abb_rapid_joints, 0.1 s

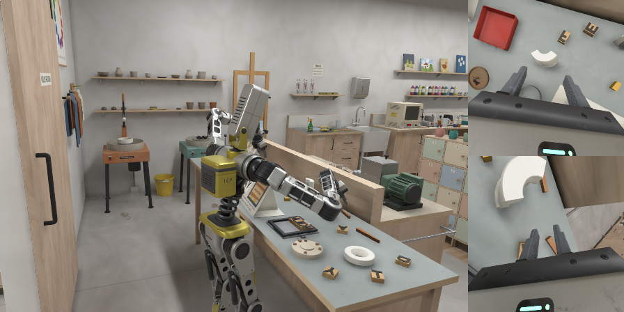R joints 49 53 -49 112 -140 83 -20, 529 -273 124, 58 -9 -81, 73 -37 57, 28. L joints -28 133 15 96 -78 47 23, 532 415 255, 48 19 -86, -5 -97 -25, 70. Torso joints 473. Base. Camera -835 -1272 745, 54 81 -23, 83 -55 2
T_ROB_R: MoveAbsJ [49.0,52.7,-49.2,111.5,-140.0,82.7,-20.5], vmax, fine, tool0;
T_ROB_R: g_MoveTo 28.4;
T_ROB_L: MoveAbsJ [-28.0,133.4,15.2,96.1,-77.8,47.2,22.9], vmax, fine, tool0;
T_ROB_L: g_MoveTo 70.4;
Set_torso [473.4];
Set_base [0.0,0.0,0.0];

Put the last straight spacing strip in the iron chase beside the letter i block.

T_ROB_R: MoveAbsJ [50.4,50.7,-46.0,98.1,-132.2,72.8,-28.5], vmax, fine, tool0;
T_ROB_L: MoveAbsJ [-28.0,133.4,15.2,96.0,-77.8,47.2,22.8], vmax, fine, tool0;
